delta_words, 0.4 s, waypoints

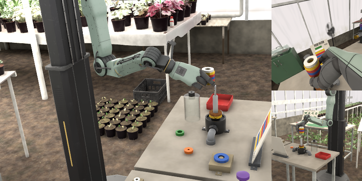R 254 568 1441, 68 61 39, 50 0 -87, 31, tips 19 22 149, 19 90 150, 8 54 76, -13 51 67. Base. Camera 815, -3 37 93, 100 9 0

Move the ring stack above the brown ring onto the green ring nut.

R left 93 down 126 near 6 ccw 8 tipright 1 close 15t501508499i501492499m500500500r500500500 B500500500
